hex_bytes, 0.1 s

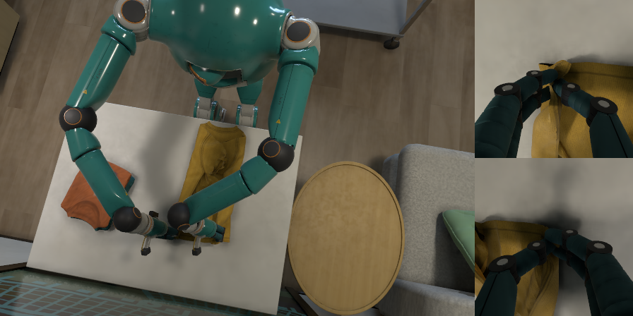R -226 1142 -12, 33 93 -18, -94 34 4, 0, tips 0 -6 145, 12 -2 143, -12 5 148. L -76 1124 -17, 34 91 -23, -93 37 8, 0, tips 0 6 146, 12 -4 147, -12 -4 147. Base. Camera 1179, -1 98 21, 100 1 0

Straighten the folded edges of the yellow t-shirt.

8008038038187FD806FFF8008008008008008008008008007FA83181F83880A7F7FFF800800800800800800800800800800800800
